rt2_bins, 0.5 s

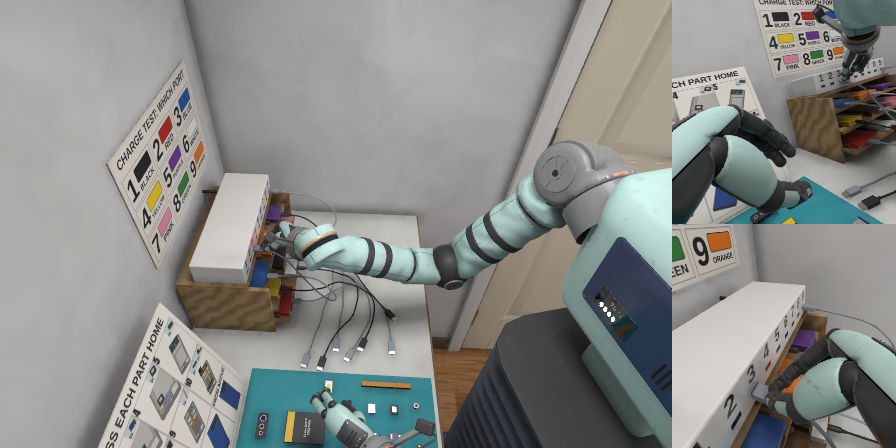R 541 -430 196, 69 -18 -70, -27 -96 -3, 0, tips 13 34 104, 15 43 104, 6 37 57. L 449 -98 143, 3 -72 -69, -78 42 -47, 26, tips 13 -20 104, 18 -58 105, 4 -58 105. Base. Camera 509 192 875, -14 -69 -71, -98 19 0

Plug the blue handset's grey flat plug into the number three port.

0 129 128 129 128 128 128 255 128 133 127 129 121 126 128 128 126 128 128 128 128 128 128 172 128 128 128 128 128 128 128 128 128 128 128 128
